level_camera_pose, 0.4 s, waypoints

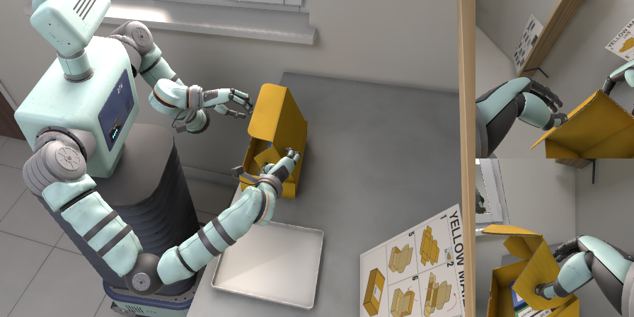R 28 796 674, -14 55 82, 89 -29 34, 54, tips 13 6 104, 17 73 105, 4 73 105. L -47 700 752, 71 70 -2, -70 71 2, 12, tips 13 -27 104, 18 -52 105, 3 -52 105. Base. Camera 952, -7 76 65, 100 9 0
R507699419486555582589471534054t500500500i500500500m500500500 L488675438571570498430571502012t500500500i500500500m500500500 B500500500

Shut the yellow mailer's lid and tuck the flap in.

R505699420492555583592472527055t501499501i500499500 L497678436571570498430571502012
